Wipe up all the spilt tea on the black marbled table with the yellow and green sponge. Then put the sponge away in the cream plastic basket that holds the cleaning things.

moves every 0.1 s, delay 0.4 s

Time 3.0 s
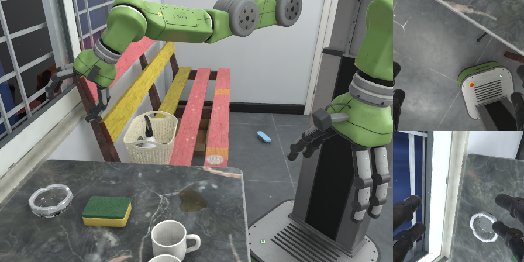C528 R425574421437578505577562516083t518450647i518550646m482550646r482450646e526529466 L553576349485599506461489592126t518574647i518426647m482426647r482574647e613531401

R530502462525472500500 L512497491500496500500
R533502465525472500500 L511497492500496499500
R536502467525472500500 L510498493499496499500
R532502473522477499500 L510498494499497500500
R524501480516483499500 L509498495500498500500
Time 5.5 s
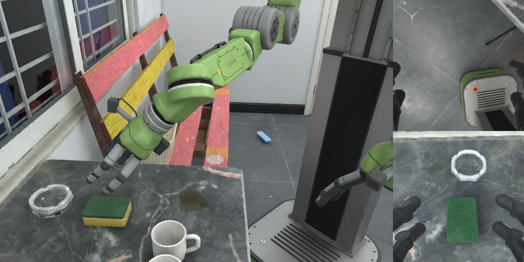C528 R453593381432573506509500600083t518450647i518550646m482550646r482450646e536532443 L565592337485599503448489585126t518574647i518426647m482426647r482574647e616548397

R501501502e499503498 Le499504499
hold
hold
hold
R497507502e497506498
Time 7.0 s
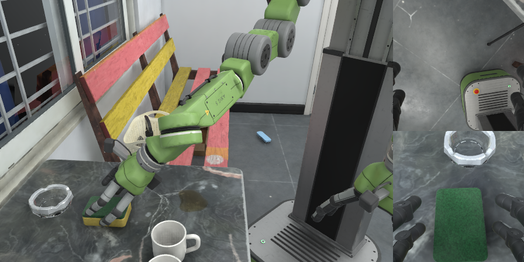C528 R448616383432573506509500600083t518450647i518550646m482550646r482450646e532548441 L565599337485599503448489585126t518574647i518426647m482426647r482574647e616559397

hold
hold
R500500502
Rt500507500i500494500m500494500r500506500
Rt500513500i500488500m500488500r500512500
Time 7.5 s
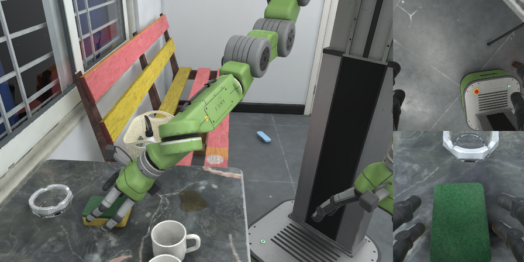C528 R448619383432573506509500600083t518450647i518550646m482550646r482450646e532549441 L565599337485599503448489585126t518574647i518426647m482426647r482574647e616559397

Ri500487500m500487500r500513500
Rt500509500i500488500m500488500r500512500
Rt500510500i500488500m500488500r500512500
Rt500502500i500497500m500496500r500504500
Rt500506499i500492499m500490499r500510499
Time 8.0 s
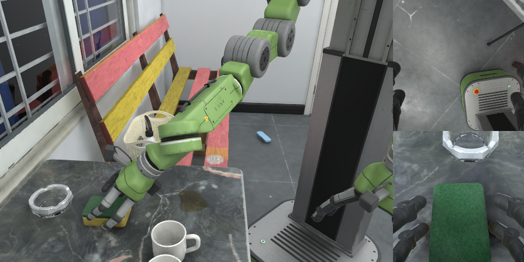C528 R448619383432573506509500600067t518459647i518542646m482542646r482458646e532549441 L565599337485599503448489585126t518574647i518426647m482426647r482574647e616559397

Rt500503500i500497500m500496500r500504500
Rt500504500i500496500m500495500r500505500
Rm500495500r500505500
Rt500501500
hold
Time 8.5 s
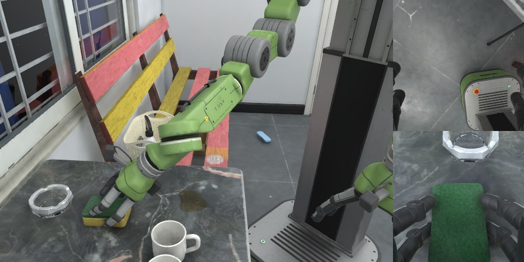C528 R448619383432573506509500600045t518469646i518530646m482534647r482466647e532549441 L565599337485599503448489585126t518574647i518426647m482426647r482574647e616559397

Rm500498499r500502499
Rt500504499i500494499m500493498r500507498
R502493502t500501500i500500501m500497499r500503499
R503483502m500495500r500505500e504502504
R512480504e511512510
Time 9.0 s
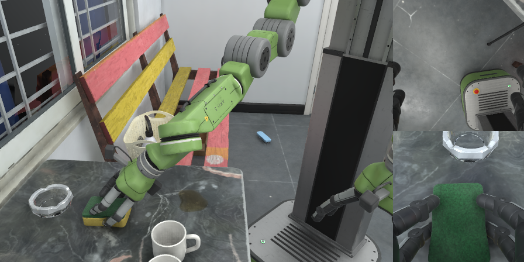C528 R448619383432573506509500600040t518472647i518528646m482534647r482466647e532549441 L565599337485599503448489585126t518574647i518426647m482426647r482574647e616559397

R527484508t500499500e520521516
R538491511t500499500i500501500m500494500r500505500
R544496510t500504500i500493499m500494499r500506499
R547500505t500499500i500500499m500497499r500503499
R548502499501501500500t500501500i500497499m500496499r500504499
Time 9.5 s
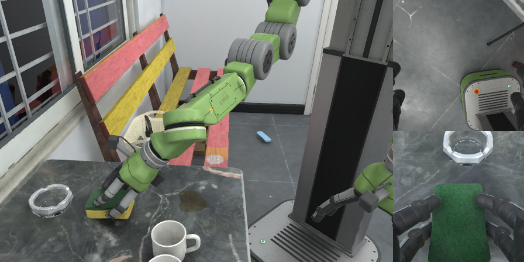C528 R452613384432573506508500600038t518473646i518527647m482534647r482467647e534552444 L565599337485599504448489585126t518574647i518426647m482426647r482574647e616559397

R547502493t500497500i500504500m500494499r500506499
R546502489t500499500m500493499r500508499
R541501488m500492499
R532501490m500491499r500509499
R520500494m500491499r500509499
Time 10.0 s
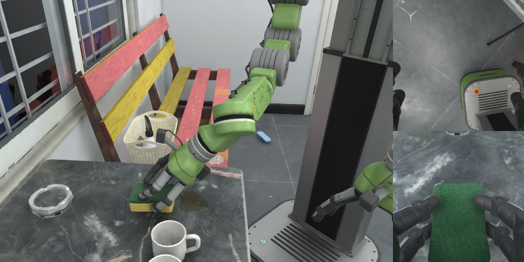C528 R476611386432573505508500600036t518473646i518525646m482533647r482466647e549560453 L566599337485599504448489585126t518574647i518426647m482426647r482574647e616558397

R509500498m500491499r500509499
Rm500491499r500509499
Rm500491499r500509499
Rm500491498r500510498
Rm500491498
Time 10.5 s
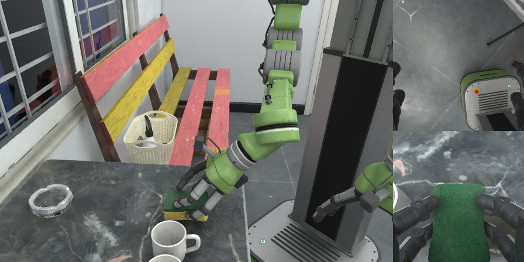C528 R493612380432573506509500600040t518472646i518528646m482531647r482469647e557560451 L566599337485599504448489585126t518574647i518426647m482426647r482574647e616558397

Rm500490498
R500499502
Rr500509498
R500499502r500510498
hold
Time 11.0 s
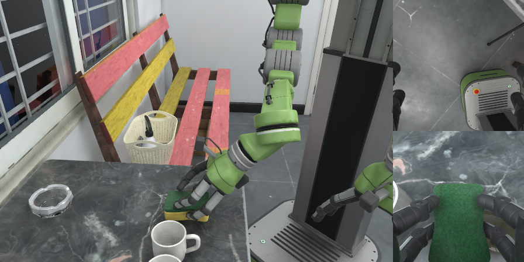C528 R493612380432573506509500600040t518472646i518528646m482529647r482471647e557560450 L566599337485599504448489585126t518574647i518426647m482426647r482574647e616558397

Rm500491498
R500500502
R500507503
R501514506
R501516510
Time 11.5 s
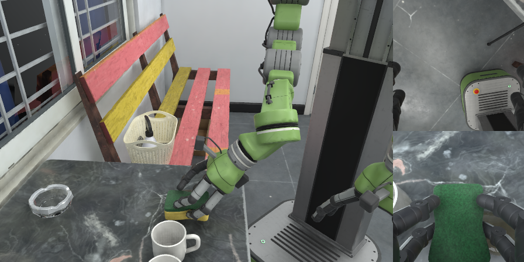C528 R493612380432573506509500600040t518472646i518528646m482528647r482472647e557560451 L566599337485599504448489585126t518574647i518426647m482426647r482574647e616558397

R501514514
R501508519m500490497
R502502523
R502501525r500510497
R502500525m500492498
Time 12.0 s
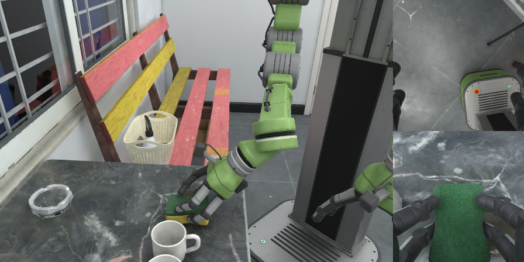C528 R494618383432573506509500600040t518472646i518528646m482528647r482472647e557562453 L565599337485599504448489585126t518574647i518426647m482426647r482574647e616558397

R502500525
R501500525
R501500525m500493499r500509498
R503500524
R507500515
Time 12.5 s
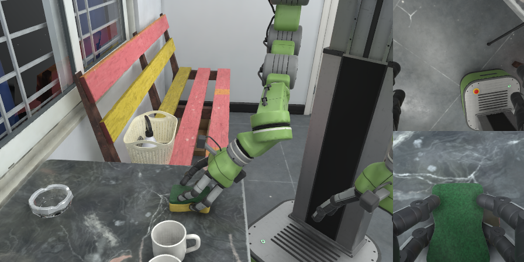C528 R495619395432573506509500600040t518472646i518528646m482527646r482472646e560566464 L566599337485599504448489585126t518574647i518426647m482426647r482574647e616558397

R510500504m500493499r500508498
R507500491
R502500481
R499500477
R498500477m500492498r500507499
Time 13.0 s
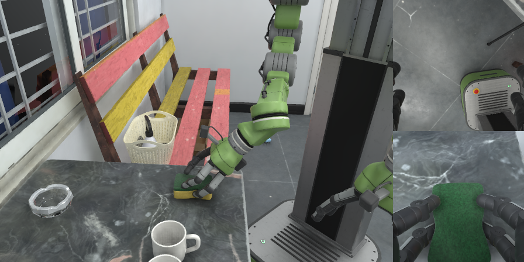C528 R497619405432573506509500600040t518472646i518528646m482528647r482473646e563568475 L566599338485599503448489585126t518574647i518426647m482426647r482574647e616558397

R498499477
R499499477
R499497478m500491498
R498492481499500500500
R497484493499502500500
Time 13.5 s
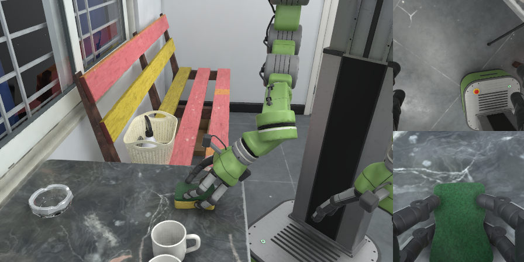C528 R497619394432573507509499600040t518472646i518528646m482529647r482473646e561567466 L565599337485599503448489585126t518574647i518426647m482426647r482574647e616558397

R495477509499505500500
R492478527500509501500m500491498
R490484541500512502500
R489486547500513502500
R490487546501513501500m500490498
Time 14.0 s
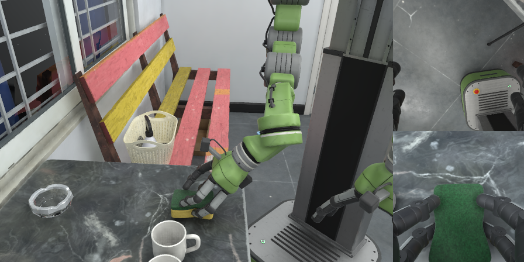C528 R496615386432573508512500599040t518472646i518528646m482529647r482472647e559563455 L565599337485599504448489585126t518574647i518426647m482426647r482574647e616558397

R492490537501511501500
R494492527501508501500
R496495515501505501500e499493504 Le499501499
R499498506
hold
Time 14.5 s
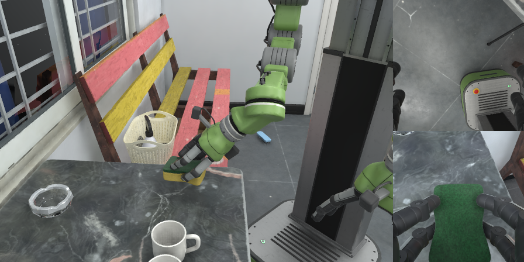C528 R491606408434571522532501595040t518472646i518528646m482528647r482472647e559562466 L565599337485599504448489585126t518574647i518426647m482426647r482574647e616558397

hold
hold
R494500512500504500500
R487500524500508500500
R481499535500511500500
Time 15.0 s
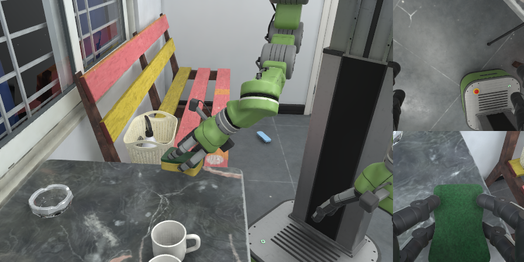C528 R490605413434571527538500593040t518472646i518528646m482528647r482472647e559560469 L565599337485599504448489585126t518574647i518426647m482426647r482574647e616559397

R476499544501514500500m500491497
R474500548501516501500
R474500548500517501500e490505508
R473499548500516500500m500492498e488505507
R474499548501516500500
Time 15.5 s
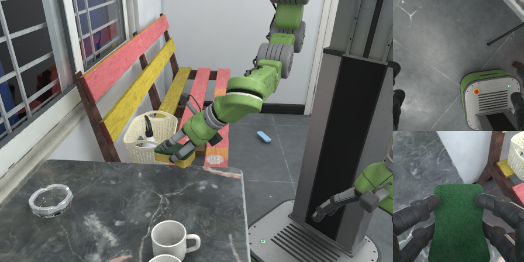C528 R484605425439571535550500587040t518472646i518528646m482528647r482472647e557561472 L565599337485599504448489585126t518574647i518426647m482426647r482574647e616559397

R474498548501516501500
R473499549501516501500 L501499501
R474500549500516501500m500492499
R475501549500516500500m500493499
R477501550499516501500
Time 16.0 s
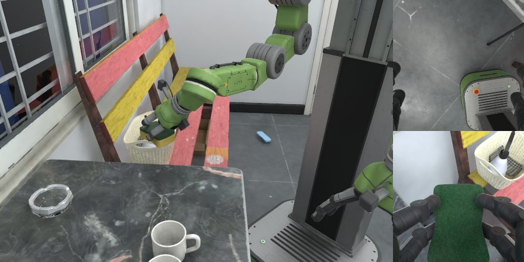C528 R469605452452570552574500568040t518472646i518528646m482527646r482472647e552562477 L565599337485599504448489585126t518574647i518426647m482426647r482574647e616559397

R480502551497515501500
R484504552495514501500
R487504553493513502500
R491507554492512503500
R496508554490512504500
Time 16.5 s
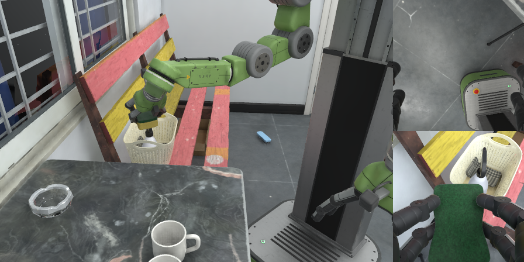C528 R456605480470571564591501542040t518472646i518528646m482528646r482472647e542562480 L565599337485599503448489585126t518574647i518426647m482426647r482574647e616559397

R500510554488511504500
R503511554487509504500
R507512554486509505500
R508512553485509505500
R509513554485508505500
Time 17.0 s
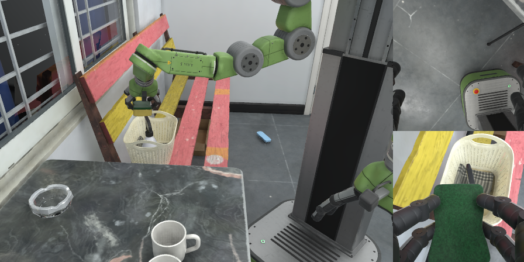C528 R452610510482580557598510518040t518472646i518528646m482528647r482472647e538564490 L565599338485599503448489585126t518574647i518426647m482426647r482574647e616559397

R509513554485508505500e504502521
R509513554485509505500m500491499e500500522
R508512551486508505500
R507510542489506504500
R505506529493504503500m500491498
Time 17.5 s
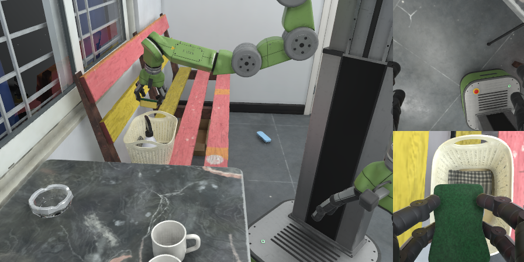C528 R456618539482592535598520497040t518472646i518528646m482528647r482472647e542568502 L565599338485599504448489585126t518574647i518426647m482426647r482574647e616559397

R504503515496503502500r500509498
hold
hold
hold
Rm500491497
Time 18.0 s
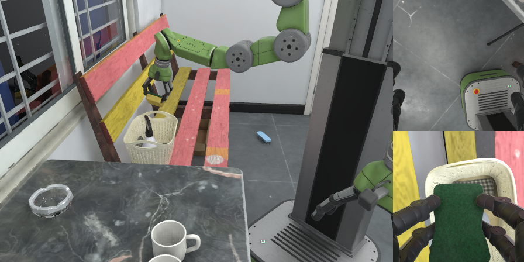C528 R459624561479596518595525480040t518472646i518528646m482528647r482472647e540568513 L565599338485599503448489585126t518574647i518426647m482426647r482574647e616559397

hold
hold
R501499499m500492498
hold
hold
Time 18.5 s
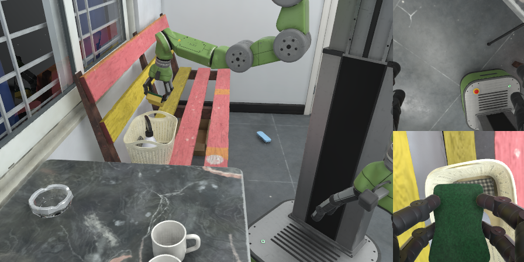C528 R459624561478596517595525479040t518472646i518528646m482528647r482472647e541569514 L565599338485599503448489585126t518574647i518426647m482426647r482574647e616559397

hold
R500512500
R498525501m500493498
R497536501r500509497
R496544500
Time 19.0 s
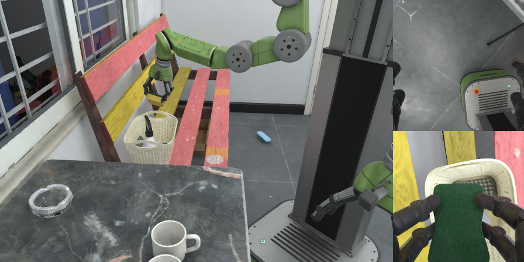C528 R459624560478596517595525479040t518472646i518528646m482527646r482472647e541569513 L565599338485599503448489585126t518574647i518426647m482426647r482574647e616559397

R496546499
R497545498r500508498
R497544498
R497543498m500492499
R497539498m500491499
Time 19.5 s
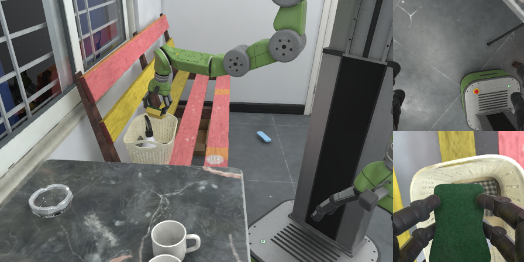C528 R457642561479596517595524479040t518472646i518528646m482529646r482473646e539573514 L565599338485599503448489585126t518574647i518426647m482426647r482574647e616559397

R498535498r500507499
R499527498
R499519498
R500509499m500491498
R501502500
